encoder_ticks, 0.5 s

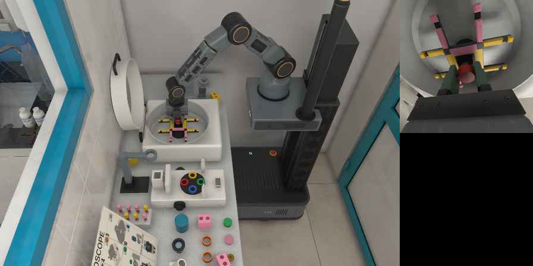R joints -19 40 97 0 43 109, 517 162 129, 0 0 -100, -100 -2 0, 33. Torso joints 557. Base. Camera 417 1229 1228, 0 -67 -75, -100 0 0
1826,2503,3149,2048,2541,3283,33,557,0,0,2048

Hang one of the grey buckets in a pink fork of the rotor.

1827,2504,3147,2048,2542,3294,47,557,0,0,2048
